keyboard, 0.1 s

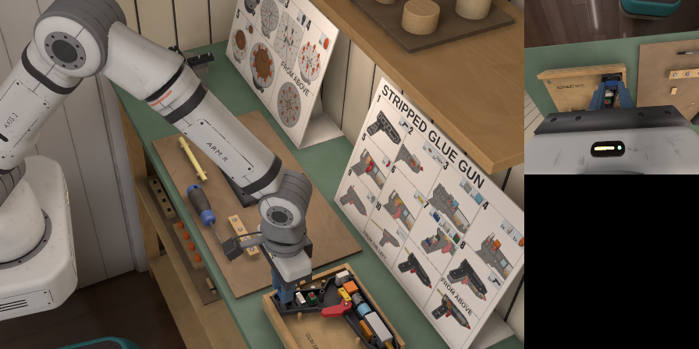R 36 954 707, 0 100 0, -42 0 91, 23. Base. Camera 1035, 0 69 72, 100 0 0

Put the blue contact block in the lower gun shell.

> f4 x23
